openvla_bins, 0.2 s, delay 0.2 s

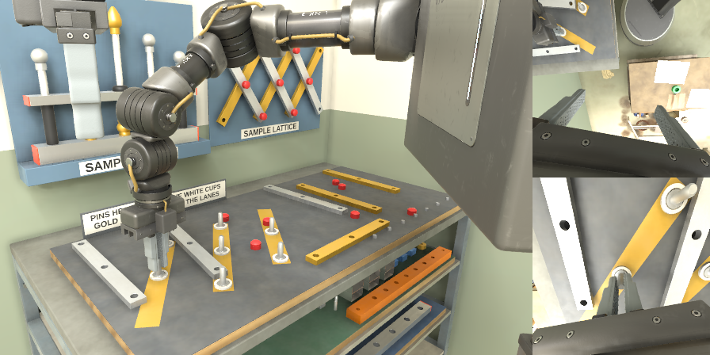R -207 161 751, -1 95 30, 61 -23 76, 11. L -169 -60 373, -1 95 30, 41 28 -87, 110. Camera 433, 1 -95 -30

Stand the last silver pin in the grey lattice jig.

128 124 127 128 128 128 48 128 128 128 128 128 128 255
